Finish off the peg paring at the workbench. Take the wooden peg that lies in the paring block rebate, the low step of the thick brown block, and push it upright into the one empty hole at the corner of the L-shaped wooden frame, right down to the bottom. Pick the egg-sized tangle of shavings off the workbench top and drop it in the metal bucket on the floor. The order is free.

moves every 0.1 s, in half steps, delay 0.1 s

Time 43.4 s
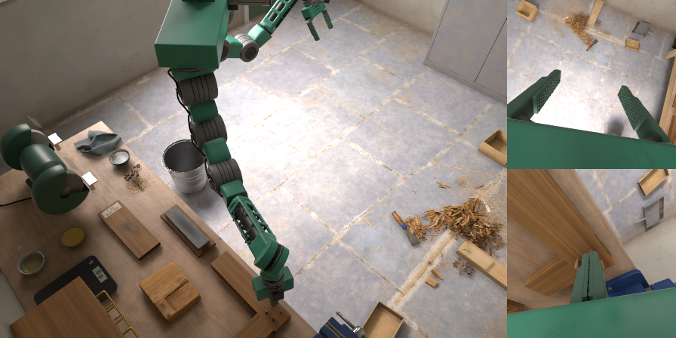C551 R514813366504599488593501537000e475771458 L581775673547582468437505422104e488775648

R522460519495470509500
R545456511487448513540
R557476516482432516540
R562490521478424518540
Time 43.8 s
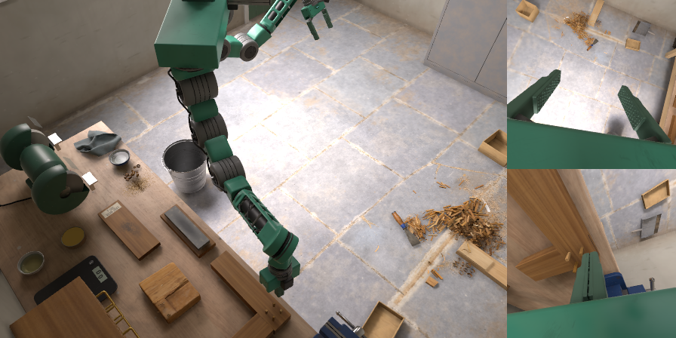C551 R520806369501598483580510559000e478771460 L581774673547582468437505422104e488775649

R564496521478422518540
R566494519478422518540
R568492518478422520540
R568496522477424522540
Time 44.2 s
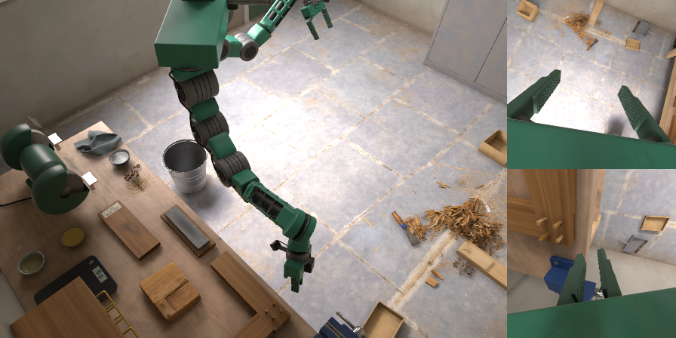C551 R536804373503594466526532591030e482774469 L581774674547582468437505422104e488775648

R570496522475424523540
R568496522475426525540
R570496522475426529538
R568496522474426531500
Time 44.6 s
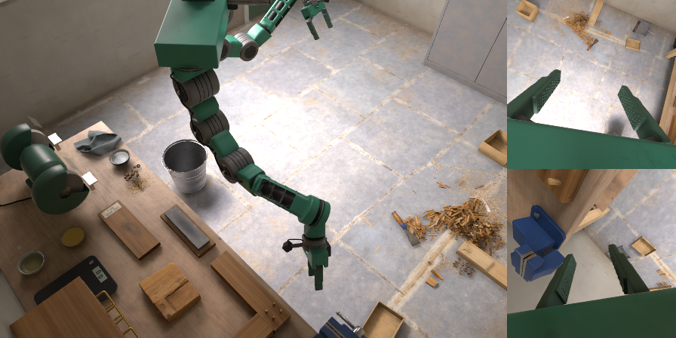C551 R550803378508588452470548583066e485777475 L581774674547582468437505422104e488775648

R570498522474428533500
R570498524474430535500
R568500524472432537500
R568500524471432539500
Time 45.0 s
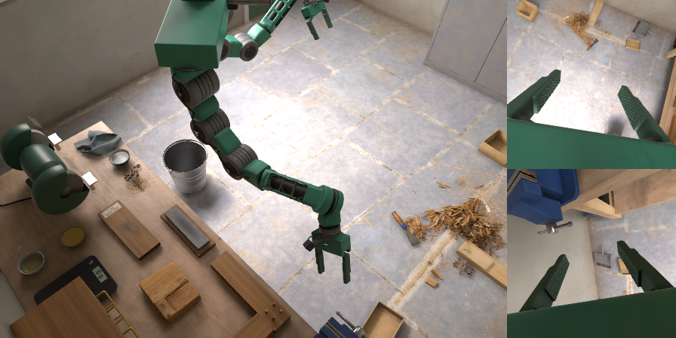C551 R565802383514580442423545544086e488778480 L581774674547582468437505422104e488775648

R568502524469434539500
R568498522470436537500
R562500521470440535500
R558500521472446533500
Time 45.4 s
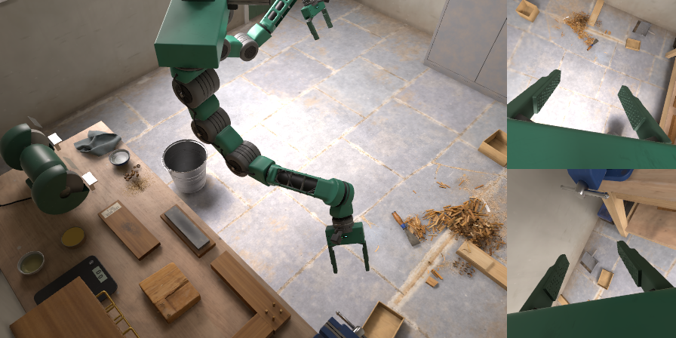C551 R577802387521572434404528500086e490779483 L581774674547582468437505422104e487775648

R550502520477454528500
R543500515481462522500
R531500512486470519500
R523502509489478513500
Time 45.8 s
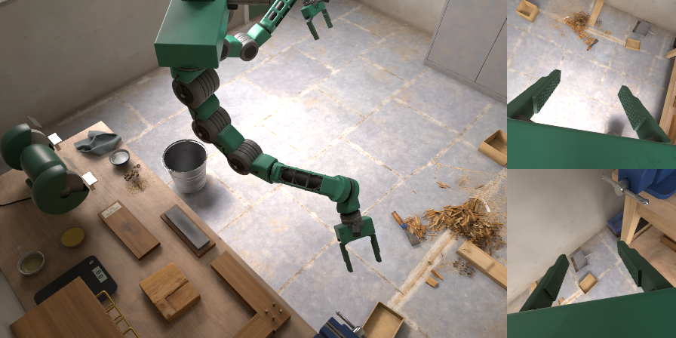C551 R588802391529566431407504464086e492779486 L581775674547582468437505422104e487775648

R513500506493488507500
hold
hold
hold
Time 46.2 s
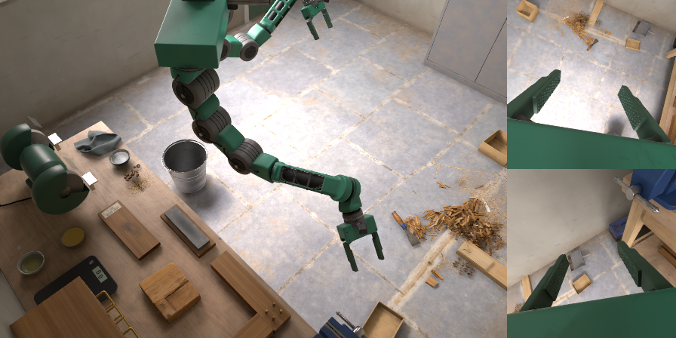C551 R590802392531565430409500459086e492779486 L581775674547582468437505422104e487775648

hold
B500503496
B499508489
B498513481
B497519473
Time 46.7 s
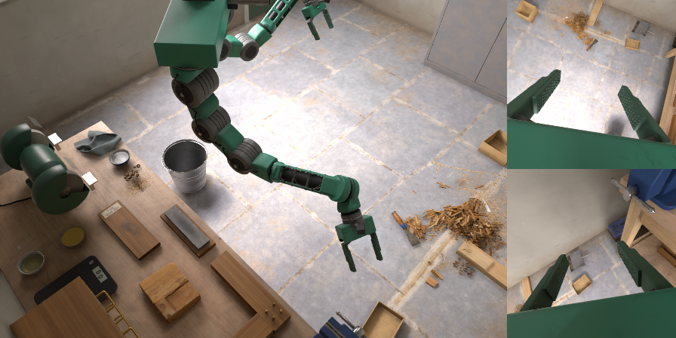C551 R587802391530565430408500461086e491779487 L582775673546582467436505423104e489775649

B497524466
B496530458
B496534451
B495538445
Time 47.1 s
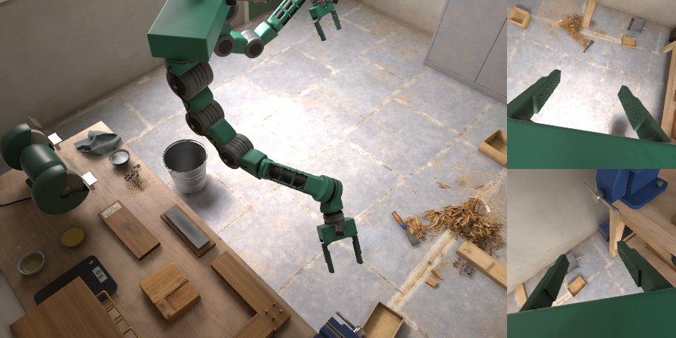C551 R568802389523565427405500470086e482779494 L591775670543582463429505430104e496775656

B495543439
B495547434
B495550429
B495553425
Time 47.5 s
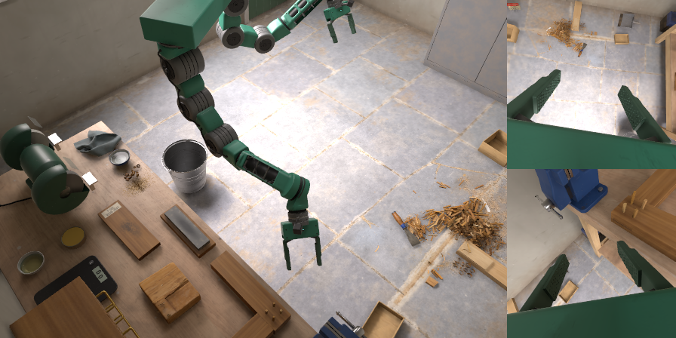C551 R529802391508565424401500490086e464779513 L608775662534582455416505446104e515775668

B495556421
B495557419
B495558417
B495560415
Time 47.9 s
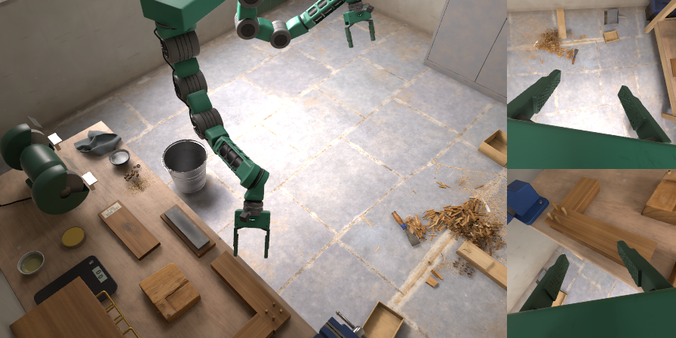C551 R486802403490565425401500513086e451779538 L626775648523582448406505467104e537775676

B495560415
B495559416
B495559416
B495557419
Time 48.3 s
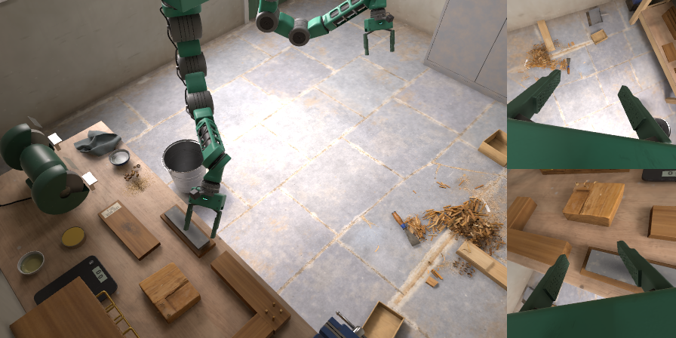C551 R443802427471565430407500538086e443779566 L641775628509582444400505492104e562775678

R500500500500500500500 B495556421
B495554423
B495551427
B495547433
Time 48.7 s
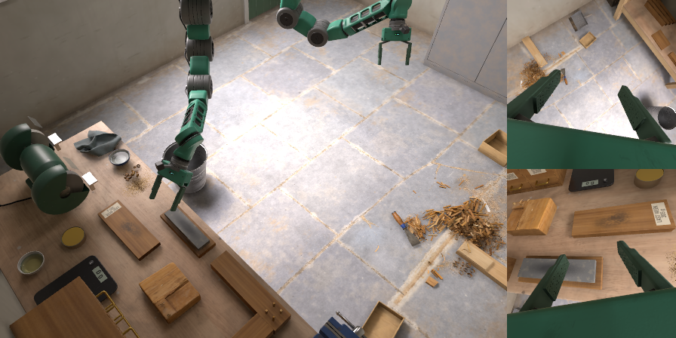C551 R411802457456565438419500558086e443779592 L650775607495582444401505515104e584775674

B496543439
B496539445
B496535450
B496530457
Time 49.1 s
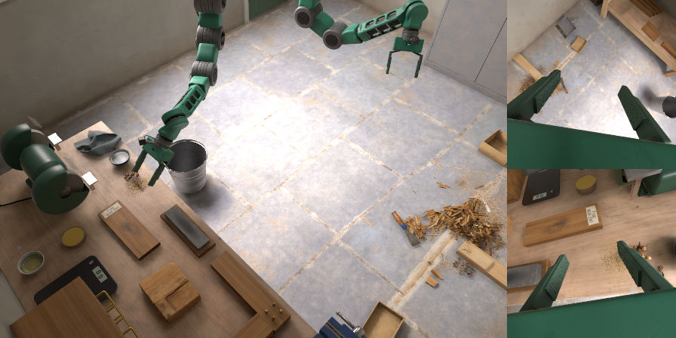C551 R391802485445565447430500572086e447779611 L653775590485582445406505532104e599775668

B497525464
B497520471
B498514479
B498509487
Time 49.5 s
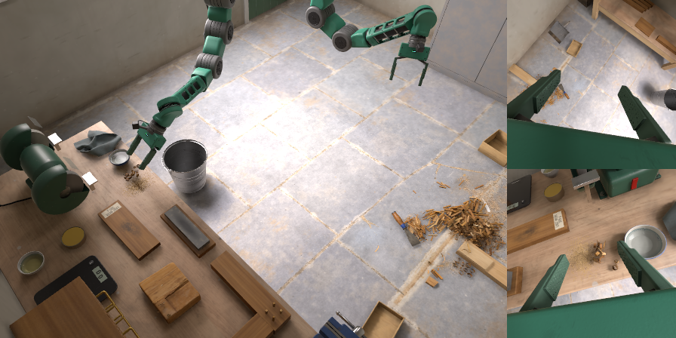C551 R383802503440565453438500578086e450779621 L654774580480582447409505542104e607775664

hold
hold
hold
hold
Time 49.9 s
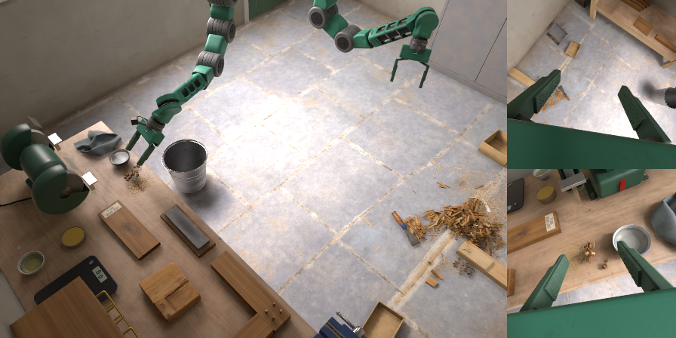C551 R381802505440565454439500579086e450779622 L654775579479582447410505543104e608775664

hold
hold
R495512491500500498480
R490524483502500498500
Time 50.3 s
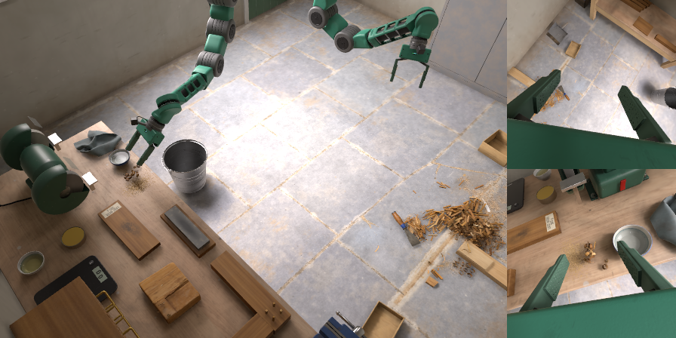C551 R381802505440565454439500579086e450779622 L654775579479582447410505543104e608775664

R485534476502502498500
R483540472502502496500
R483544474502500496500
R484540478502500498500
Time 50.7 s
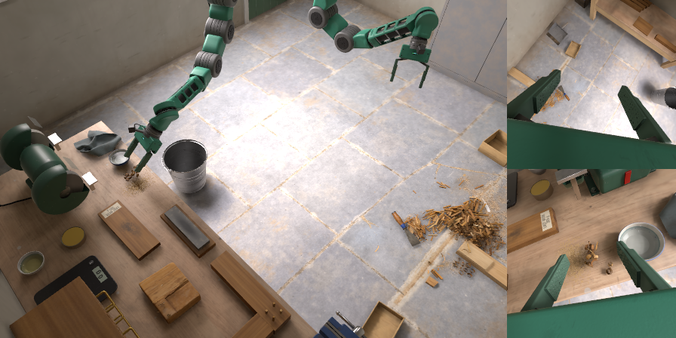C551 R378810500441567456440500580076e448775616 L654775579479582447410505543104e608775664

R488540485
R491538489
R493530493
R494522497
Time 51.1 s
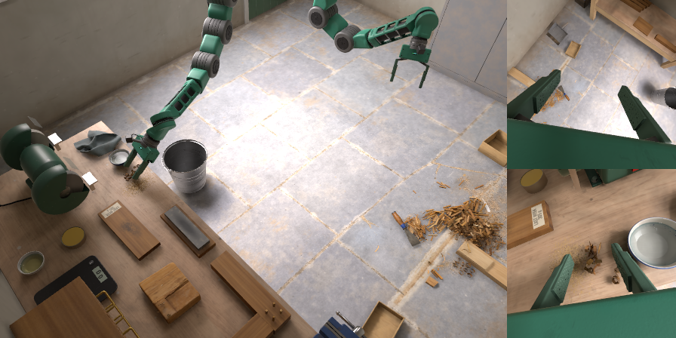C551 R376819497441568457440499580066e446773613 L654775579479582447410505543104e608775664

R496512498
hold
hold
R500498500500500498460
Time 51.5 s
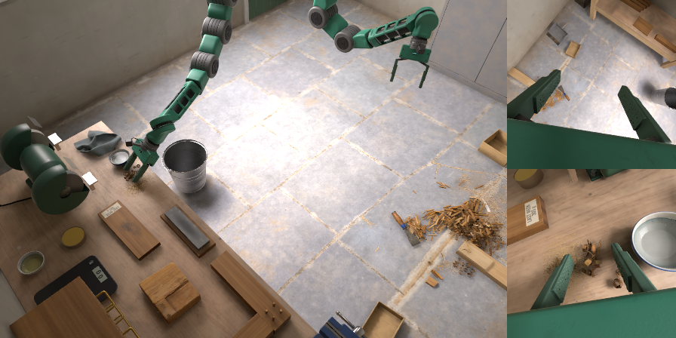C551 R375821496441568456440499580066e446773612 L654775579479582447410505543104e608775664

R500500500500500498460
R500498500500500500460
R500500500
hold
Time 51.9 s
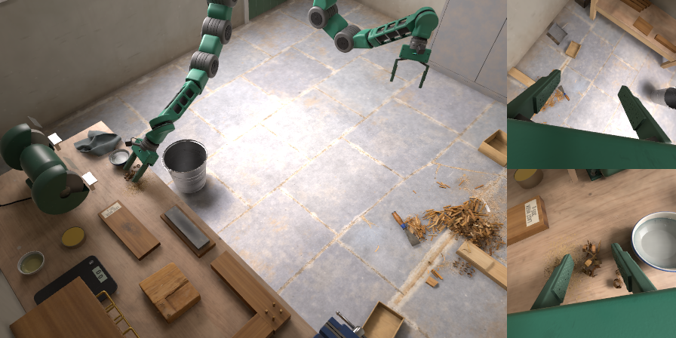C551 R375821496441568456440500580064e446773612 L654775579479582447410505543104e608775664

R500500500500500500460
R500500500500500500460
R500500500
hold
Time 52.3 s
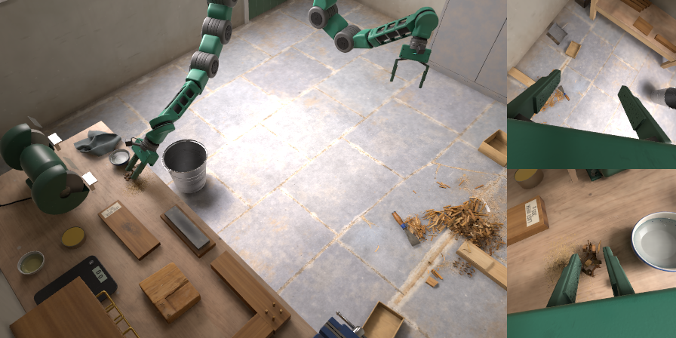C551 R375821496441568456440500580030e446773612 L654775579479582447410505543104e608775664

hold
hold
hold
hold
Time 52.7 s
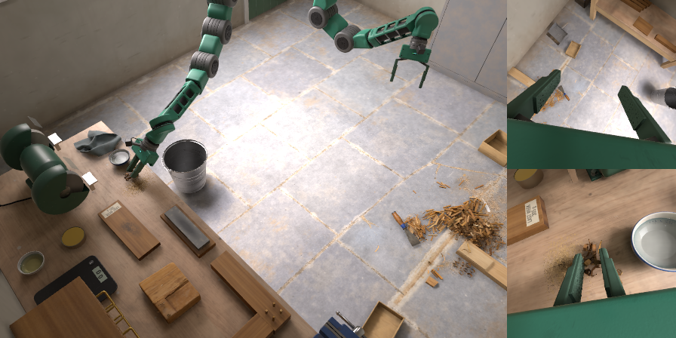C551 R375821496441568456440500580026e446773612 L654775579479582447410505543104e608775664

hold
R504484502
R509468507
R515450512
R520444516
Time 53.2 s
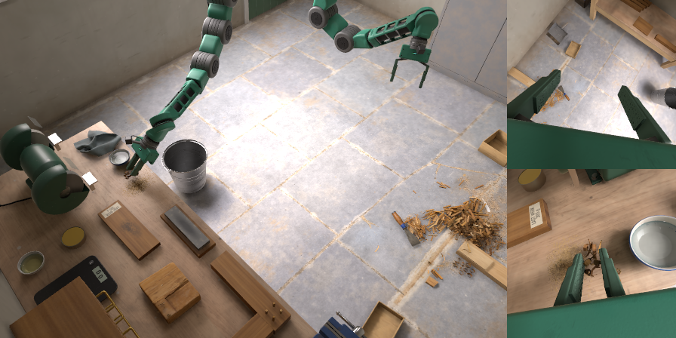C551 R376816497441568456440500580026e447774614 L654775579479582447410505543104e608775664

R528434519
R530436521
R526442519
R520456516
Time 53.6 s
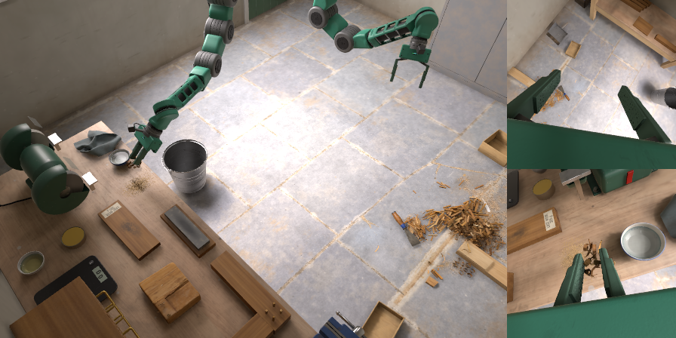C551 R382803502441568456440500580026e449776618 L654775579479582447410505543104e608775664

R511474509
hold
R500500500
hold
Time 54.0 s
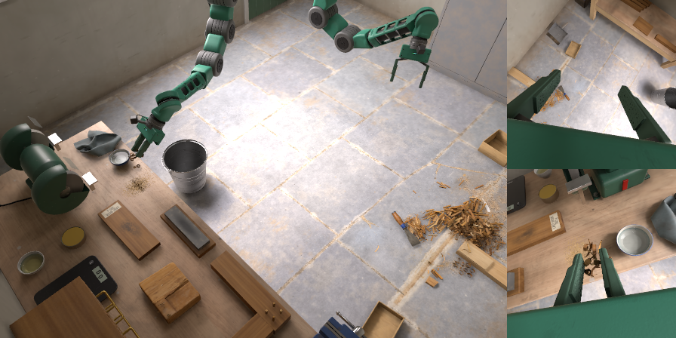C551 R384798503441568456440500580026e450776618 L654775579479582447410505543104e608775664

hold
hold
R500500520
R501502542
R503504565
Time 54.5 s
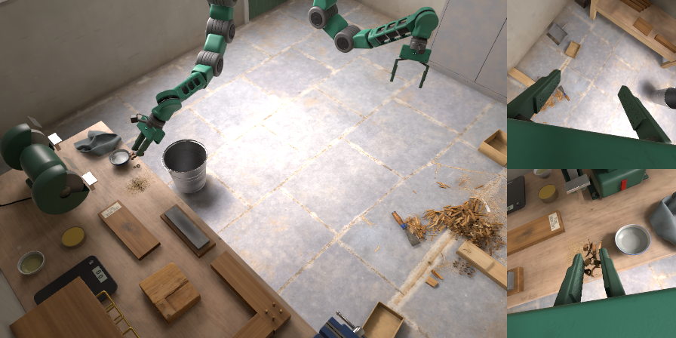C551 R384798507441568456440500580026e451778622 L654775579479582447410505543104e608775664

R501506579
R502504593
R502506607
R503508613
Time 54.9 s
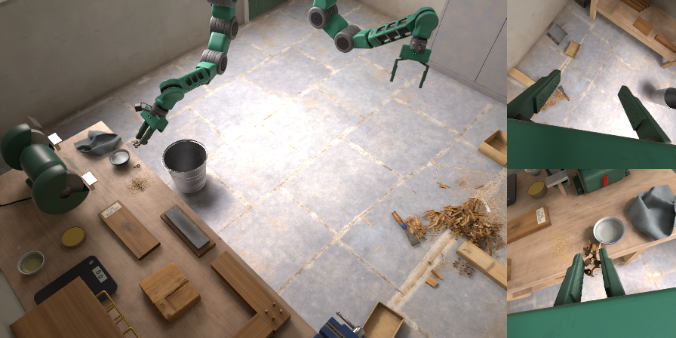C551 R385799526441568456440500580026e455786638 L654775579479582447410505543104e608775664

R503508617
R503506617
R503506619
R503508619
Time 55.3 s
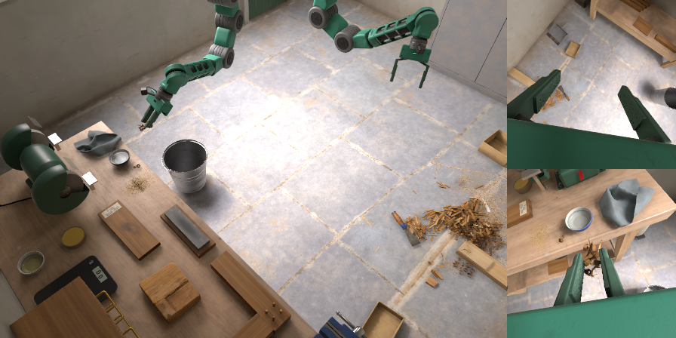C551 R386800551442568456440500580026e462791658 L654775579479582447410505543104e608775664

R501508619
R501514617500502500500
R501522617
R503536613500504500500
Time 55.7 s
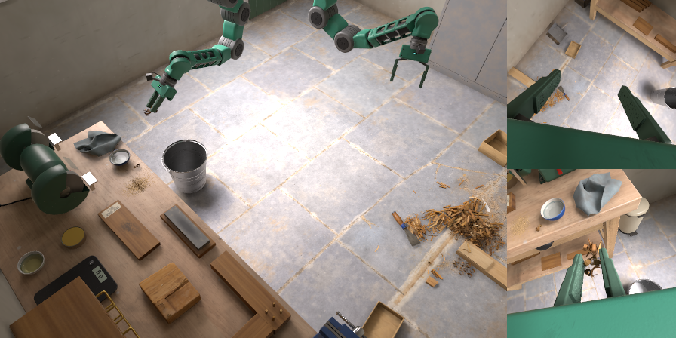C551 R386803576441568456441500580026e474791677 L654775579479582447410505543104e608775664

R502546607502508500500
R501562603502510500500
R499572595500512498500
R501584585500514498500
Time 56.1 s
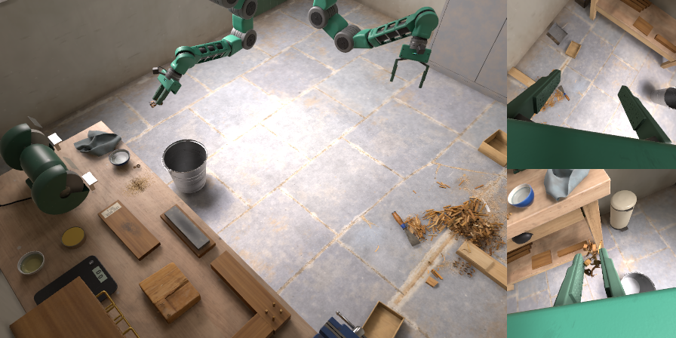C551 R386815598439569460446500584026e489786691 L654775579479582447410505543104e608775664

R502592575500514498500
R501598564500516500500
R500604558500518500500
R500606554502518498500
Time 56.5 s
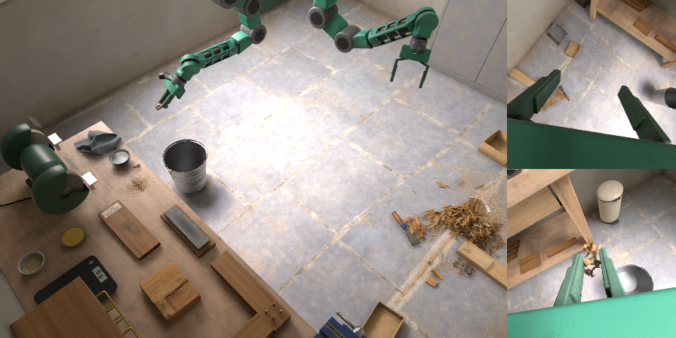C551 R387836612436569468456501590026e498783694 L654775579479582447410505543104e608775664

R500606552502516498500
R500608552500516498500
R500608554500518498500
R500608554500518498500
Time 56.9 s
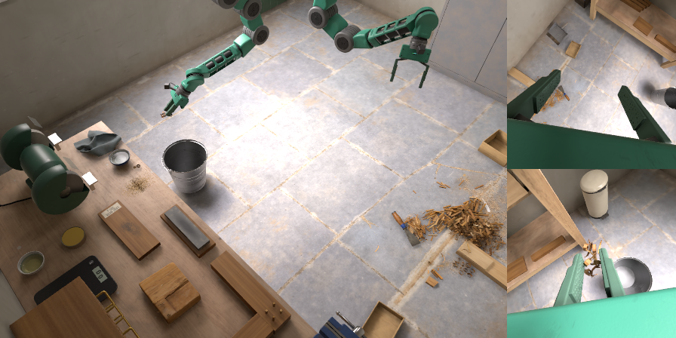C551 R387859623434571476467501594026e501784692 L654775579479582447410505543104e608775664

R500606552500518498500
R502606553502518498500
R502606555502518498500
R502608555500518498500
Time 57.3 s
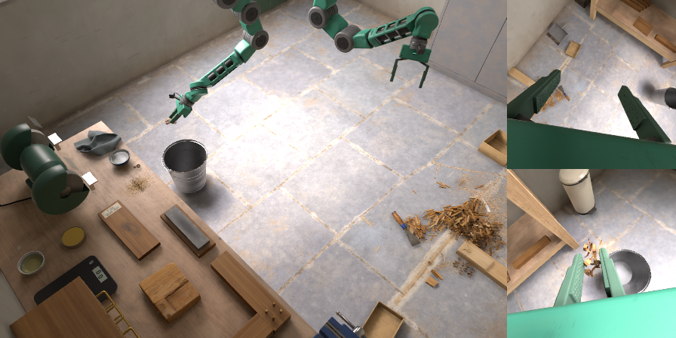C551 R387881634432572485480501598026e499788687 L654775579479582447410505543104e608775664

R502606555500518498500
R502608555500518498500
R500606554502516498500
R502604553502516498500
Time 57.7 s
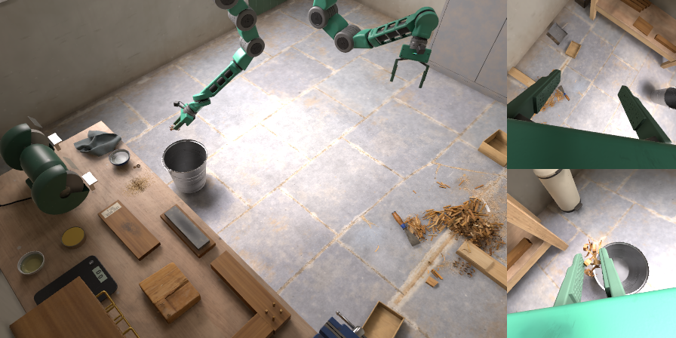C551 R387904646431573494492501600026e493794678 L654775579479582447410505543104e608775664

R502598551500518498500
R503590545500516498500
R500576538500514498500
R500570534500512498500
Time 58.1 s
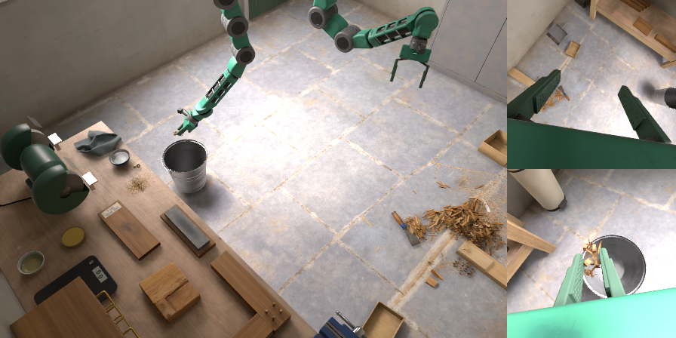C551 R387923655432573501502500600026e481798671 L654775579479582447410505543104e608775664

R502566534500512498500
R503560530500510498500
R501548524500508498500
R500534516
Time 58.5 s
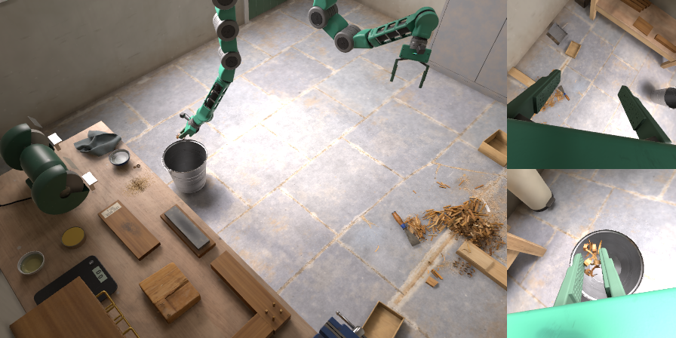C551 R388934661433574506509500600026e468800667 L654775579479582447410505543104e608775664

hold
R502506502
hold
hold
